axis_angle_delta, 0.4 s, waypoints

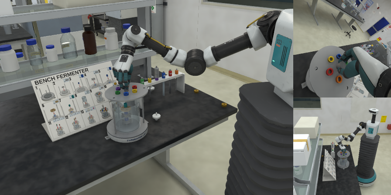R 601 -267 240, 4 8 -100, 38 92 9, 13, tips 14 32 124, 23 59 125, 6 62 125, -10 43 55, -22 42 51. Base. Camera 567 758 710, -5 -88 -46, -100 7 -4

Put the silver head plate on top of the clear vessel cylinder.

position: 1.3 0.5 -0.7; rotation: -0.16 0.16 0.97 2.4; gripper: 0.0; thumb: 0.4 2.5 -1.0; index: -0.2 -1.1 -0.4; middle: 0.0 -1.3 -0.6; ring: 0.0 0.0 0.0; little: 0.1 0.0 0.0
base: 0.0 0.0 0.0
